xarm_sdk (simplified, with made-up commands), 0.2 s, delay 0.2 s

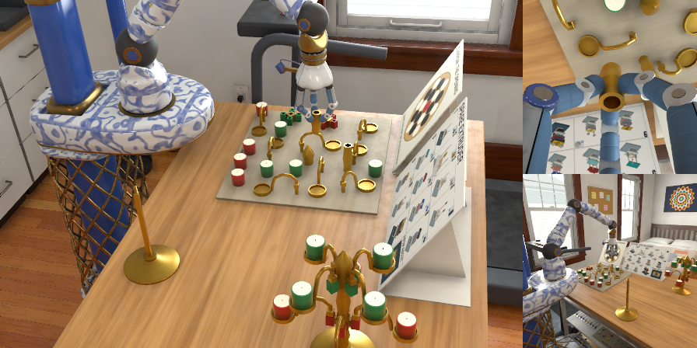R 551 -74 213, 1 0 -100, 69 72 1, 18, tips 0 -14 146, 15 9 146, -16 9 147. Base. Camera 832 -1457 1050, -24 78 -58, 97 25 -6
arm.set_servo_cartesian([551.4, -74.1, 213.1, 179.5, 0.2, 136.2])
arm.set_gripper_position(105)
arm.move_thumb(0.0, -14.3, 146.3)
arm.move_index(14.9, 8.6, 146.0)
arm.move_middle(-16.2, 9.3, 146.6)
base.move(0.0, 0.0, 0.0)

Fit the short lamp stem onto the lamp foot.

arm.set_servo_cartesian([476.4, -163.1, 255.1, 180.1, 0.2, 131.0])
arm.set_gripper_position(16)
arm.move_thumb(0.0, -6.1, 142.6)
arm.move_index(5.3, 3.0, 140.9)
arm.move_middle(-5.2, 2.6, 141.0)
